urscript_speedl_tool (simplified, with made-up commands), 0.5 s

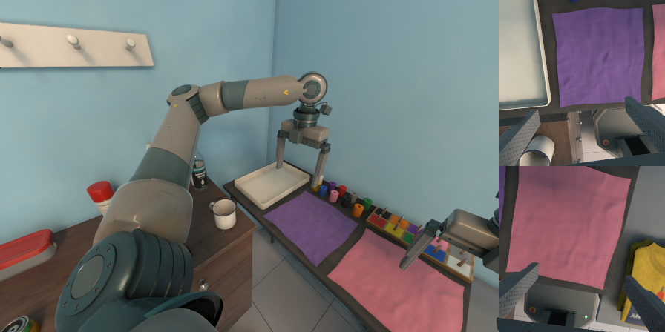R 399 388 153, 0 100 0, 66 0 -75, 128. L 153 311 455, 0 100 0, 66 0 -75, 128. Base. Head 49 32. Camera 1388, 0 53 85, 100 0 0

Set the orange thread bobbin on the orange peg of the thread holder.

right: speedl(in_tool([0.000, 0.000, 0.000, 0.00, 0.00, 0.00]), a=5)
right: rq_move(0)
left: speedl(in_tool([0.000, 0.000, 0.000, 0.00, 0.00, 0.00]), a=5)
left: rq_move(0)
set_base([0.048, 0.029, -0.041])
set_head([0.00, 0.00])
